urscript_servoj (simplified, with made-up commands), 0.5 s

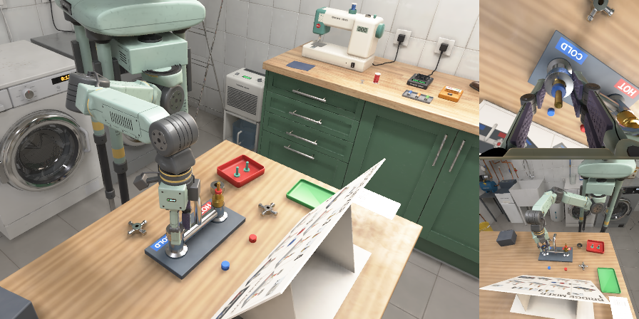R joints 64 113 -89 76 -68 96 144, 758 -232 85, 1 -1 -100, -76 65 -1, 38. Torso joints 600. Base. Camera 1291 -498 681, -65 52 -56, 59 80 6
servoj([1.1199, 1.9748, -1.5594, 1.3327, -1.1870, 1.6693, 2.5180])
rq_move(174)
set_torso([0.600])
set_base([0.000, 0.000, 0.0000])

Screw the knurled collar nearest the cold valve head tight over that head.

servoj([1.1184, 1.9910, -1.5841, 1.3258, -1.1649, 1.6506, 2.7536])
rq_move(185)
